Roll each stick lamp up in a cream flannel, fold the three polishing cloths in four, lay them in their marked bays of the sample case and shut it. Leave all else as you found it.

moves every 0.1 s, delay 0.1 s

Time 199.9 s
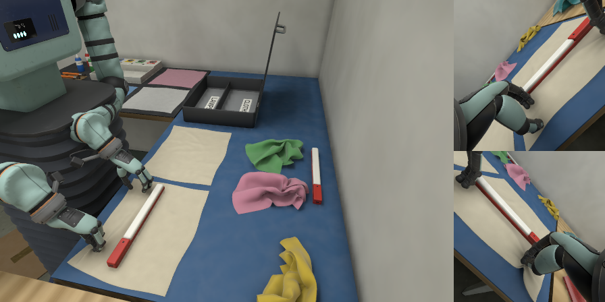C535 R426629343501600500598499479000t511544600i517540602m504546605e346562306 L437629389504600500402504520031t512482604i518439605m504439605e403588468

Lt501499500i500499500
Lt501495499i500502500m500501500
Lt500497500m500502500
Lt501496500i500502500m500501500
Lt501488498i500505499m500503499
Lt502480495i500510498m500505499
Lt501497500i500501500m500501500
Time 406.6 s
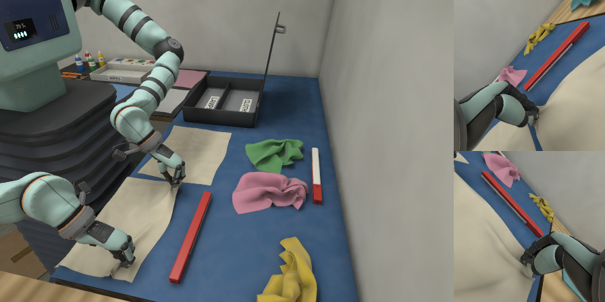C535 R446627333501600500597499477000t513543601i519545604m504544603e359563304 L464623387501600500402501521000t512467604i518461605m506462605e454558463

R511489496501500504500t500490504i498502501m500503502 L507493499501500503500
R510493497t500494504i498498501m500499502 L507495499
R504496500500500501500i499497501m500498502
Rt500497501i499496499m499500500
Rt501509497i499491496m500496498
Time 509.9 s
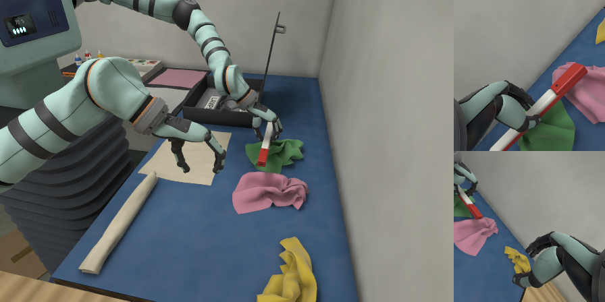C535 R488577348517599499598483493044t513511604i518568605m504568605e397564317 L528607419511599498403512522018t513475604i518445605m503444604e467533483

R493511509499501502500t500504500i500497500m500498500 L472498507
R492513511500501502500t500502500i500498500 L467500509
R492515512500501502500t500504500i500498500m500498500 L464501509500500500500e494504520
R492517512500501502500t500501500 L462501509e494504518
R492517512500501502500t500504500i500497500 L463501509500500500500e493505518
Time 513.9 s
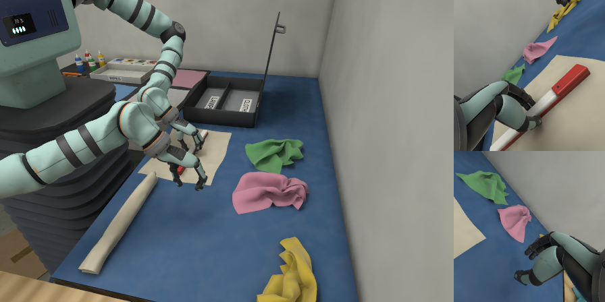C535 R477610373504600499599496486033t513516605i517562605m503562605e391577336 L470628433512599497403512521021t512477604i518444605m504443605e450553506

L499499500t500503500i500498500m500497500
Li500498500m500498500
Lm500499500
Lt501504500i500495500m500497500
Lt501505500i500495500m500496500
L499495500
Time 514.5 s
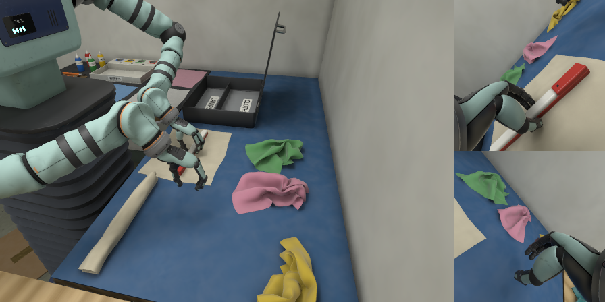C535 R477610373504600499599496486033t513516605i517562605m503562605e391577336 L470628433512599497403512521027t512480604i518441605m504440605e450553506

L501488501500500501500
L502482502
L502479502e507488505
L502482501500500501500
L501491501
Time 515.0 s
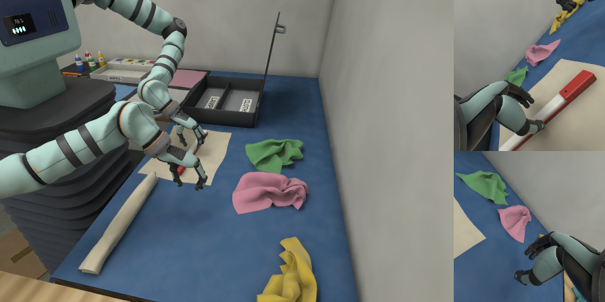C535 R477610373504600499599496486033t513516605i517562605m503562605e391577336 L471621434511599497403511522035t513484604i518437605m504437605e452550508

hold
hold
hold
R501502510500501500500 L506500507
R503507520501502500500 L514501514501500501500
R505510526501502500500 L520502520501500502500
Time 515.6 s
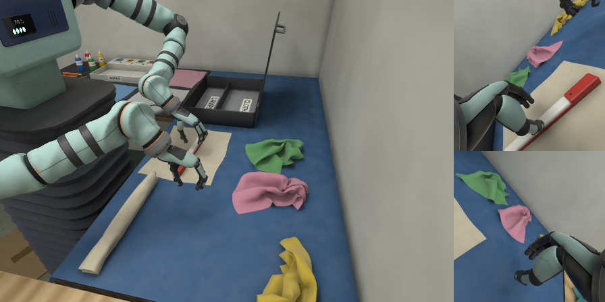C535 R477611375504600499599496485033t513516605i517562605m503562605e391578337 L472619435510599497403510521035t513485604i518437605m504437605e453547509

R506512530500502500500 L523503523500499502500t500499500
R506513534500502500500 L525504525500499502500e503481511
R506512535500503500500 L525503525501500502500
R505512533501503500500 L525502524501500502500i500501500m500501500
R505512530501502500500e513497523 L523503523501500502500i499500500m500499500
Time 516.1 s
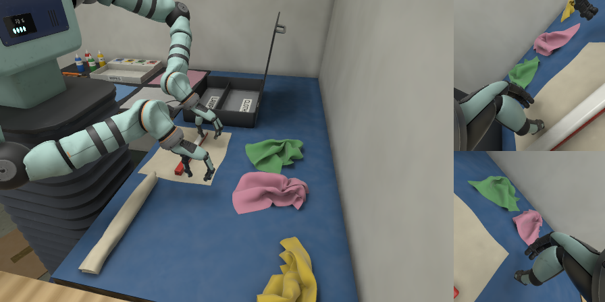C535 R481619392503600499598497481033t513516605i517562605m503562605e397579352 L485622448506600499402506521034t513484604i518437605m504437605e454538515

R504509526500502500500e512496519 L519502519501500502500t500496500i499503500m500501500
R503506520 L514501514t500500501i500501500
R501503510501501499500 L507499507t500501500
L501498502t500502500i500499500
R498498499 L499498499
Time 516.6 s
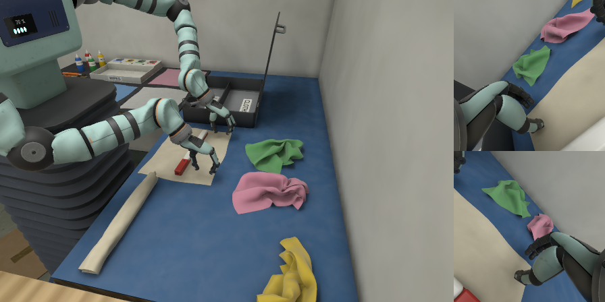C535 R483624404503600500597497477033t513516605i517562605m503562605e402577361 L495624457503600500402503521032t513483605i518439605m504438605e454534518

hold
hold
hold
R499502500 L499502500
R498505499 L499504500
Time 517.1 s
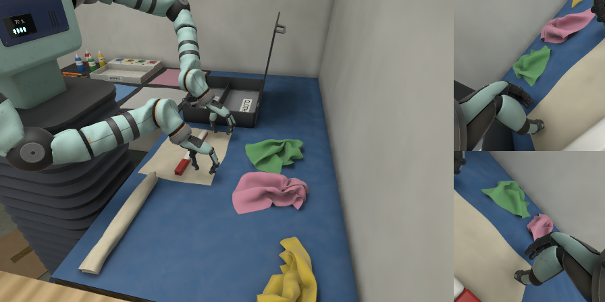C535 R483624404503600500597497477033t513516605i517562605m503562605e401577361 L495624457503600500402503521033t513484604i517438605m504438605e454534518

R498506499 L499506499500501501500
R498507500500500500500 L498507499
R497506500499500501500 L498506499500501500500
R498505499 L499505499
hold
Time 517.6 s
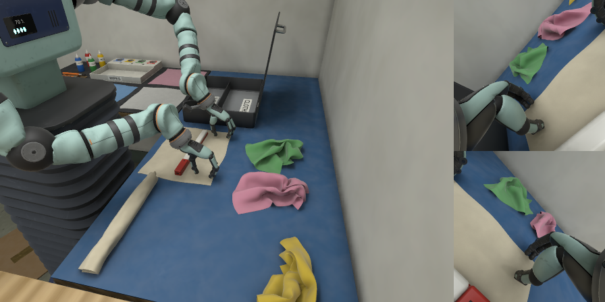C535 R483628404502600499597498477033t513516605i517562605m503562605e401577362 L495628457502600500403502522033t513484604i517438605m504438605e454537517

hold
L499498500
hold
R498499500
hold
L499499499
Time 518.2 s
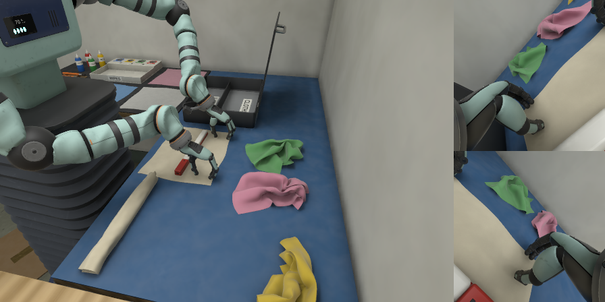C535 R482629405502600499597498477033t513516605i517562605m503562605e401577362 L495629457502600500403502522033t513484604i517438605m504438605e454537517

R499500499 L499500499
R499501499
R499501499 L499500500
L499501500
hold
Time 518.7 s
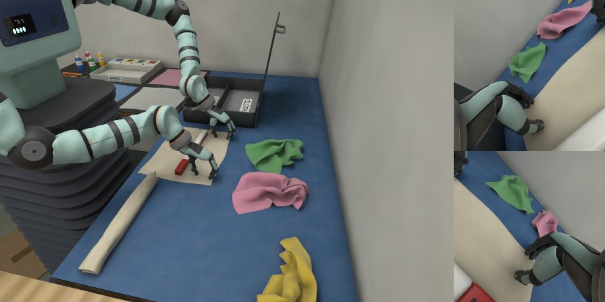C535 R482629405502600499597498477033t513517604i517562605m503562605e401577362 L495629457502600500403502522033t513484604i517438605m504438605e454538516

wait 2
Rt500503500i500499500m500499500 Lt500498500i500501500
R499500499t500508499i500496500m500497500 Lt501493499i500505499m500502500
R498500499t501513498i500493499m500496499 L498501500t501487498i500508499m500504500
R498500499t501514497i500492499m500495499 L497500500t501486497i500508498m500504499
R498500500t501513497i500492498m500495499 Lt501487497i500506499m500504499
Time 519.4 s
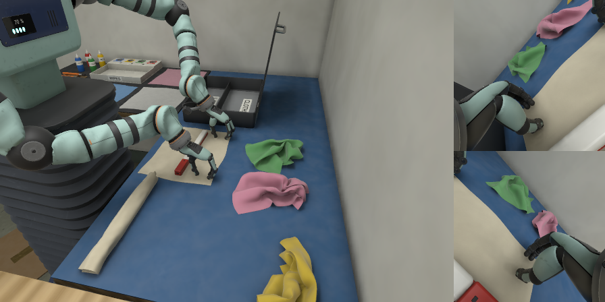C535 R482629405502600499597498477022t513523604i517557605m503559605e401577362 L494629457502600500403502522026t513480604i517443604m504440605e453538517

R498500500m500496499 L499500499t501490498i500505499m500504499
R497500500t500505499i500496499m500496499 L497499500
Rt500502500 L496500500t500496500i500503500m500503500
R496500500t500502500i500498500m500496500 L496500500i500503500m500503500
R496500500t500502500i500498500m500496500 Lt500497500i500503500m500504500
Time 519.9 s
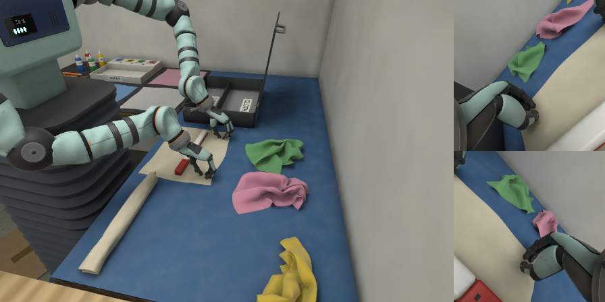C535 R481630405502600499597498477006t514533602i517550603m503555604e401578362 L494630457503600500403503522008t514467601i517449603m504443604e453538517

R497501500t500503499i500497500m500496500 L496500501t500497499i500504499m500505499
R497501500 Lm500505499
R496501500t500500501i500499500 L497500500t499508503i500495502m500498501
Rt499492503i500505502m500501501 L497500500t499504502i500497501m500499501
R496501500t499496502i500503501m500499500 L496500500t499509503i500494502m500498501
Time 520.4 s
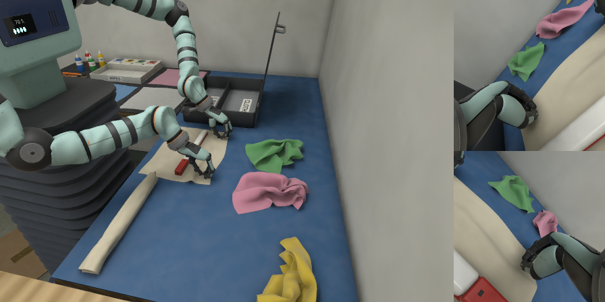C535 R481630405502600499597497477003t514535602i517547603m503555604e400578362 L493630458503600500403503522005t514466602i517452603m504445604e453538517

R496501500t499494502i500505502m500501501 Lt500501501i500499501m500501501
Rt500501500i500499500m500498500 L497501500t500496499i500503500m500503500
R497501500t501507498i500496499m500495499 L497501500t501492497i500506498m500505499
R496501500t501510497i500494498m500494499 L496501500
L495500500
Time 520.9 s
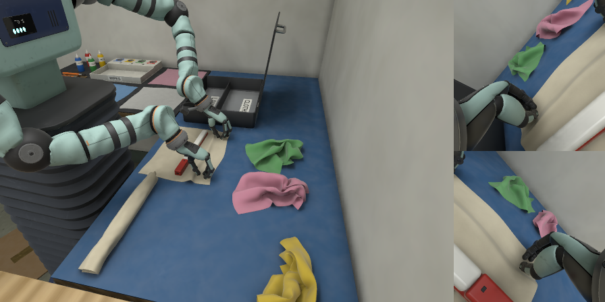C535 R480629405502600499597497477006t513535602i517549604m503557605e399578362 L492630458503600500403503523002t514463601i517453604m504444605e452538518

Ri500497499 Lt500497499m500505499
R499498500500500500500i500497499m501494499 L499498500500500500500t499508504i500496502m500498501
Ri500496499 Lt499505503i500499502
Rt500504499m500497499 L499498499t499503503
R499499499m500498500 Lt500499502i500502501
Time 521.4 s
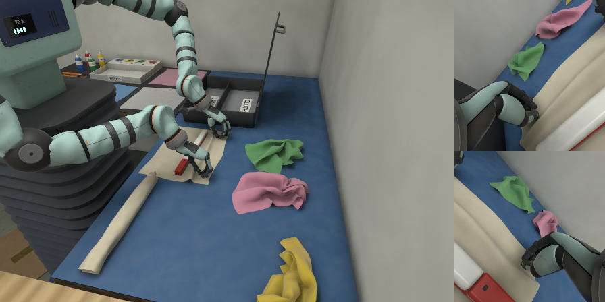C535 R480629405502600499597497477000t513538601i518547604m504551604e399579362 L492629458503600500403503523005t513466603i517452605m504445605e452538518

Ri499496499 Lt500498501i500504500
Rt500492503i500504502m500502502 Lt500496500i500505500
Rt500497503i500499501m500497501 Lt500495500i500506500
Ri500498501 Lt500495499i500505499
Rt500502501i500496500m500495500 Lt500495499i500506498
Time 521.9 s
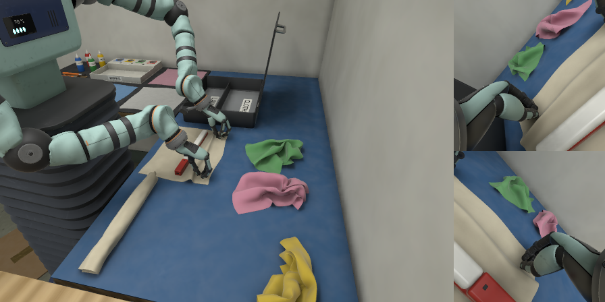C535 R480629405502600499597497477001t513535604i518547605m504549605e399579362 L491629458503600500403503522002t512464605i518456606m504443605e452538518

Rt500504500i500495500m500495500 Lt501494498m500503499
Rt500505500i500495500m500495500 Lt501489496i499508497m500504499
Ri500494499m500495500 Lt502484494i498511496m500506498
Rt500505499i500493498m500495500 Lt502483494
Rm500494500
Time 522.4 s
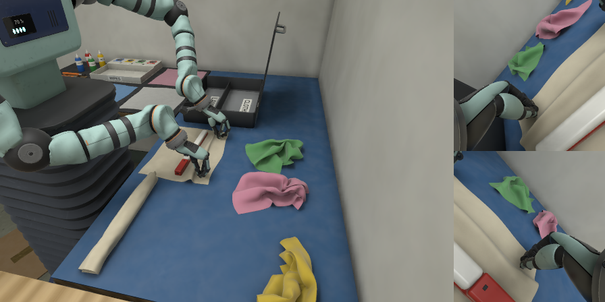C535 R480629406502600499597497477000t513536606i518544606m504543606e399579362 L491629458503600500403503523000t510460604i517457606m504448604e452538518

Rt501510497i499494498m500498499 Lm500501500
Rt502516495i498491497m500497498 Li500511496m500502500
R501500498t502520493i498488495m500496497 L502499499
R503500498 L504500498t506486495
R505499498 L505500498
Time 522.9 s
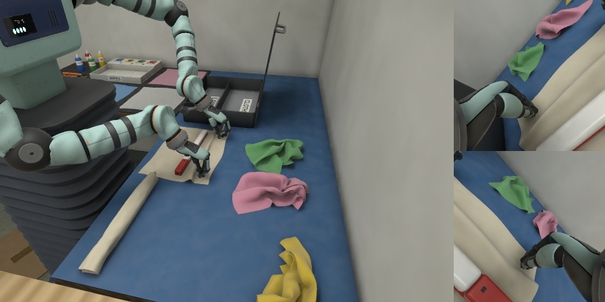C535 R480629405502600499597497477000t511538605i517543606m503540605e399578362 L492630458503600500403503522000t508459604i516460605m504449604e452538518

R505500497m501497498 L505499498
R505500498 L506499498
R505500498 L506500498
R505500498 L505500498
R505500498 L505500498
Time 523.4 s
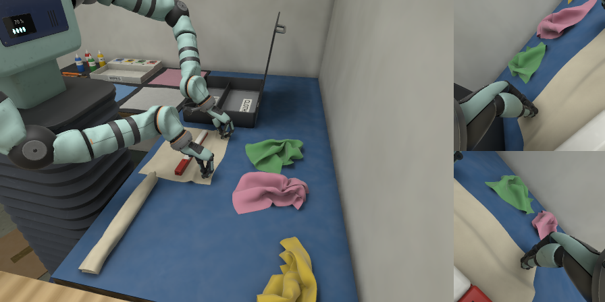C535 R483629404502600499597497477000t511538605i517542606m504539605e402577363 L495630457503600500403503523000t508459604i516461604m504449604e453538516

R505500498 L505500498
R505500498 L505500498
R503500498 L504500498
R501500499
hold
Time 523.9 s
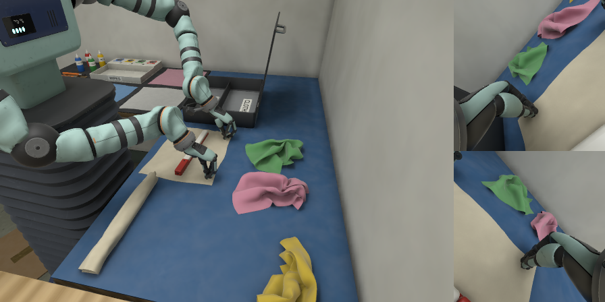C535 R485629404502600499597497477000t511538605i517542605m504539605e404576363 L497630456503600500403503522000t507459604i516461604m504450604e454538515

hold
R500497499t503516495i500490496m500499499 L500497499t506488496i501507497
R500495499500500499500t502510497i500493497m500500499 L500494499t506496499i501503499m500503501
R499493499t501495500i501502499m500506500 L499493499499500499500t505509501i501492501m500500501
R496493499501500499500t500495501i499500500m500502501 L497493499t504508501i501493502m500505501
R495495500t500492500i500504499m500507501 L496494500t504512500i500494499m500499500
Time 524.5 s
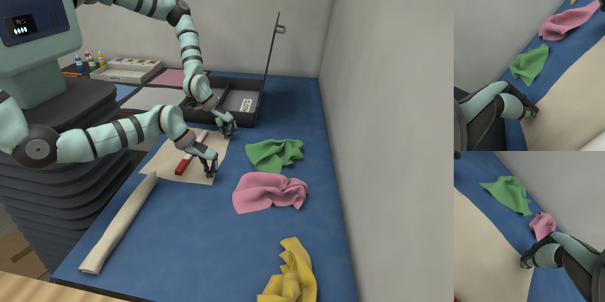C535 R486628404503600499597497477000t512537605i518545606m504542604e403576363 L498628456503600499403503522000t509461604i517459605m504450605e454538516

R495498501t500499499i500499500m500501501 L496496501t504505501i501493501m500503500
R495499501t501495499i500505499m500506500 L496499501t502507500i500492500m500496500
R495499500t500499499i500501500m500501500 L495499500500500499500t500502500i500496500m500499500
R496499500t500493500i500507500m500507500 L495499500t500507500i500493500m500493500
R496498500500500499500t500489500i500511500m500511500 L495499501t500512500i500489500m500490500
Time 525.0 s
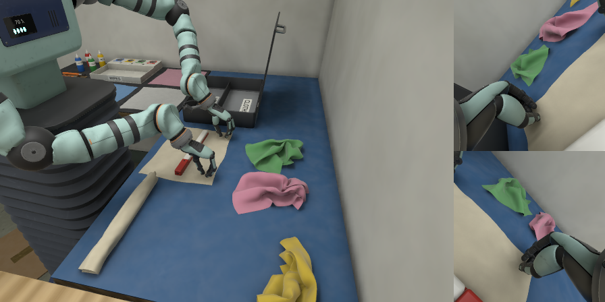C535 R484627404504600500597496477003t513531604i518547605m504547605e401577362 L496627457504600499403505522008t513471604i518450606m504450605e453537517

Rt500485500i500515500m500513500 Lt500513500i500488500m500488500
Rm500511500 L498498499
hold
hold
Li500499500
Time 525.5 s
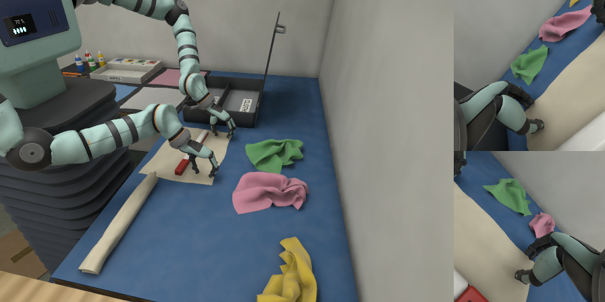C535 R483627404504600500597496477033t513517604i518562605m503562605e400578362 L495627457504600499403505522033t512484604i518438606m504437605e452538518

hold
hold
R498498499
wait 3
R499501500 L499500500
R499502500499500500500 L499502500
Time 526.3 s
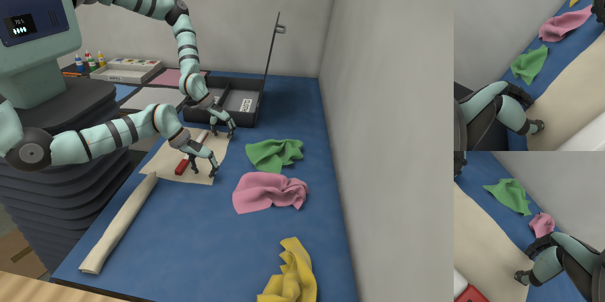C535 R483627404504600500597496477034t512516604i518563605m503562605e400578362 L495627457504600499403505522034t512484604i518437606m504437605e453538518

R498502500 L498502499
R498502500 L498501499
L499500499
R499500499
R499499499
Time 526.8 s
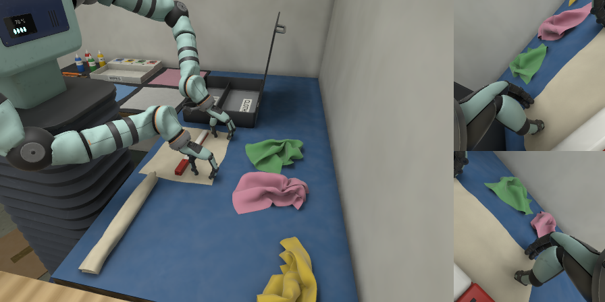C535 R483629404504600499597495477034t512516604i518563605m503562605e400578362 L495629457504600499403505522034t512484604i518437606m504437605e452539517

hold
L499499500
R499500499 L499500500
R499501499 L499501500
R499501499 L499502500
R499502500
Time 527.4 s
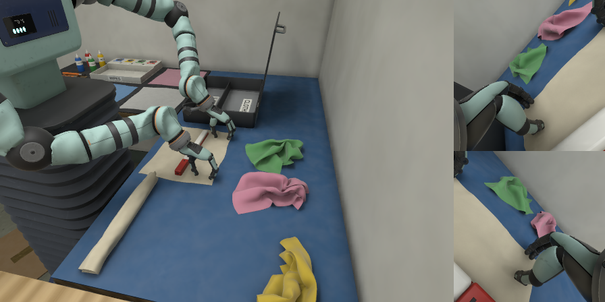C535 R482629404504600499597496477034t513516604i518563605m503562605e400578362 L495629457504600499403505522034t513484604i518437606m504437605e452539517

hold
R500502499
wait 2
Rt500499501
Rt500500501i500499500 Li500501500
R499502499t501504500i500497500m500498500 L499502500t500496500i500504500m500502500
R498503499t501509499i500494499m500497499 Lt501491499i500506499m500503499
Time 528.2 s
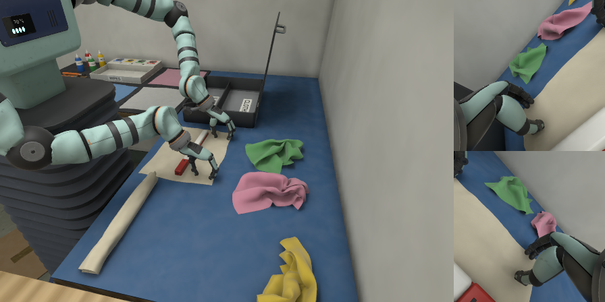C535 R483629404504600499597496477034t512516604i518563605m503562605e401578363 L495629457504600499403504522034t513484604i518437606m504437605e452539517

R498502499t501514497i500491498m500495499 L498502500t501486498i500509498m500505499
R498502499t501514497i500492498m500495499 L498502500t501486497i500508498m500505499
Rt501513497i500494499 Lt501487497
R500501499i500496500m500497500 L500501500t501489497i500504499m500504499
R500501499m500497500 Lt501492499m500503500
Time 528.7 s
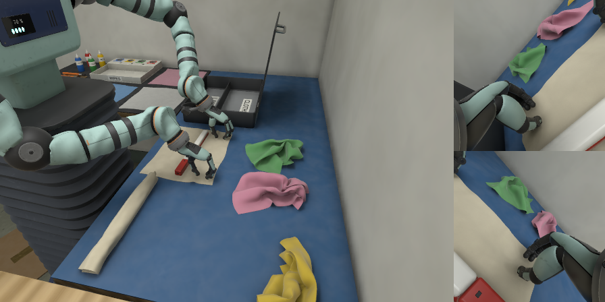C535 R481630405504600499597496477016t513526603i518553604m504557604e400578363 L494629457504600499403504522018t513475603i518448604m504443604e452539517

R500499499500500500500t501505500 L500498499500500500500t500509503i500494502m500499501
Ri500499500m500497500 Lt499512503
Rt501505500i500498500 Lt499514503m500497501
Rt500504499i500497500m500497500 Lt499513502
Rt500505499m500497500 L498500500t499512502
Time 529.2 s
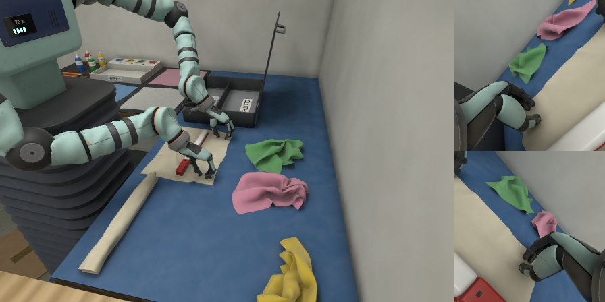C535 R482630405504600499597496477008t513531603i518550604m504553604e400578363 L494629457504600499403504522019t513474604i518443605m504443605e452539518

Rt500503499
Rt500500501 Lt500511501
Rt500498501
Rt500497501i500501500
R499496499t500495501i500503501m500501500 L498498501
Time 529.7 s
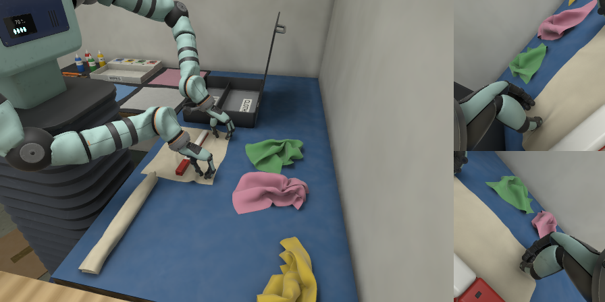C535 R482630404504600499597496477003t513534602i518547604m504551604e400578363 L495629457504600499403504522024t513479604i518443605m504442605e452539518

R500493497t499493501i500505501m500502500 L500496502t500511501i500498500m500498500
R502492496t499488502i500510502m500507501 L502494502
R502493496t499494501i500505501m500504501 L502493501t499500500i500497500m500498500
R502496496t500491501i500508501m500507501 L503495502t500495499
R503499495t500498500i500502500m500502500 L504498503i500497500m500498500
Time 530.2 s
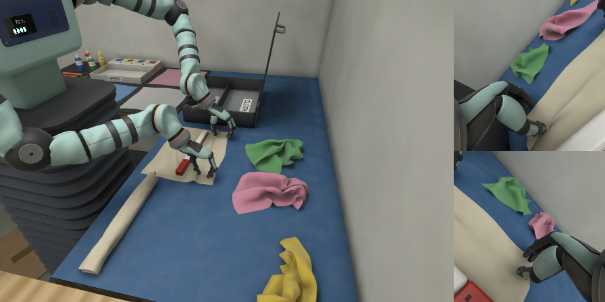C535 R483627403504600499597496477020t512523604i518556606m504556605e400578362 L496627458504600499403504522036t512488605i518440605m504440605e452538518

R503500495t500494500i500505500m500505500 L504500504i500498500
R502500495t500499500i500501500m500501500 L504500505t500499500i500498500m500497500
R501500496t500495500i500505500m500505500 L503500504t500501500m500498500
R501500497 L501500502t500501500i500499500
R500502498m500503500 L500501501
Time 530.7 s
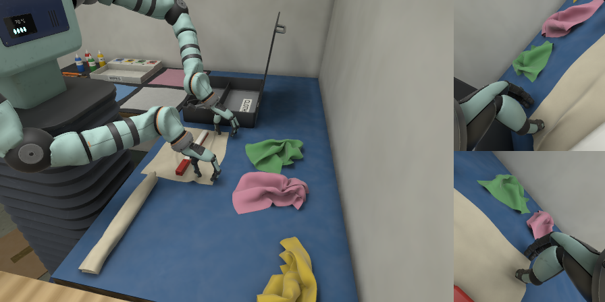C535 R485628401504600499597496477030t512518604i518561606m503561605e401577361 L498628461504600499403504522034t513484604i518437605m503437605e452537519

R499503499 L499502500
L499501499
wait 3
R499500499 L499500499
hold
hold
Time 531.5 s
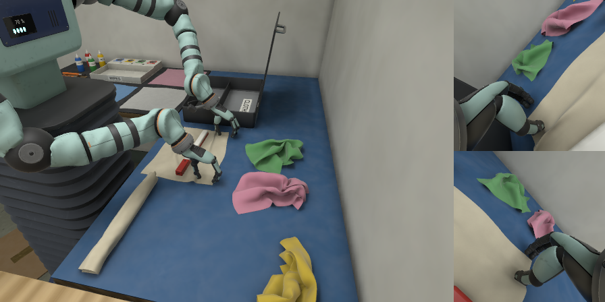C535 R485629401504600499597496477034t512516604i518563606m503563605e401577361 L498629461504600499403504522035t512485604i518437605m503437605e452538519

Rt501498501
hold
R499501500
R499501500
Rt501499500i500499500m500499500 L499500500t501498500i500502500m500501500
Rt501499500 L498500500t501493499i500505499m500502499
R498500500t501502500i500497500 Lt500499500i500501500m500501500
R497500500t501507499i500495499m500498500 L498500500t501495500i500503500m500502500
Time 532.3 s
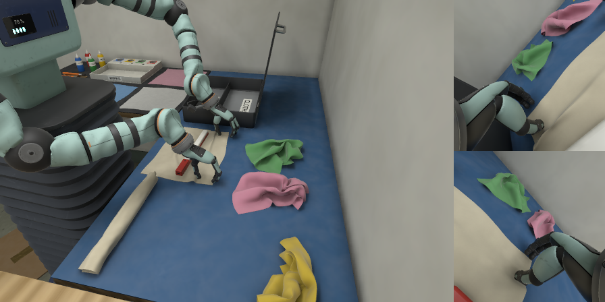C535 R485629401504600499597496477033t512516605i518563606m503562605e402577361 L498629461504600499403504522032t512483604i518440605m503438605e452538519

Rt500502500i500497500m500499500 L498500500t500499500i500500501
R498500499t501506499i500495499m500497499 Lt500498500i500502500m500501500
R498500499t501510498i500494499m500496499 L498501500t501494499i500505499m500502500
R498501500t501513497i500492498m500495499 L498500500t501500500i500502499m500500501
Rt501512497i500493498m500496499 L498500500t501496500i500504500m500501500
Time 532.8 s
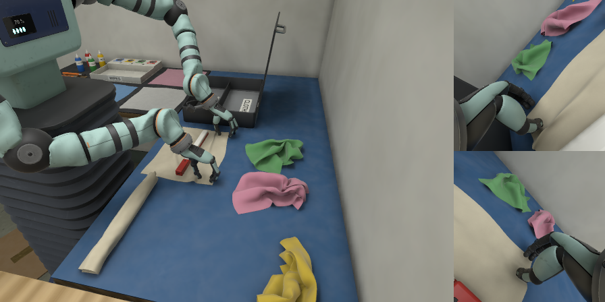C535 R484629401504600499597496477021t513524604i518555605m503559605e401578361 L497629461504600499403504523027t512480604i518443605m504440605e452538519

R498500499t501508498m500497499 Lt501492499i500505499m500503499
Rm500497500 L498500500t501491499i500506499
R498500500t500500501i500500501 Lt500501500i500499500m500501500
R498500500501500500500t500500501i500499500 L498500500t500498500i500500501m500501500
R497500500t500499501i500499501m500498500 Lt500503501i500496501m500501501
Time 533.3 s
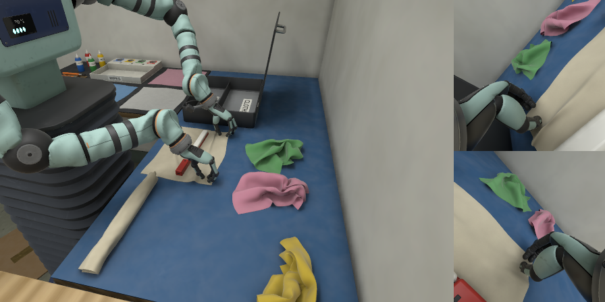C535 R483630401504600499597496477008t514532602i518550604m503555604e400578361 L497629461504600499403504523020t513477604i518447604m504442605e451538519

R497501500t500501500i500498500m500497500 L498500500t500501500i500499500m500500501
R497501500500500500500t500499501i500500501 Lt501495499i500504499m500502500
Rt500497501m500497500 L497501500t501489498i500508498m500504499
Rt499496501i500502500 Lt501489497i500508498m500504498
Ri500501500 Lt501490498m500503499
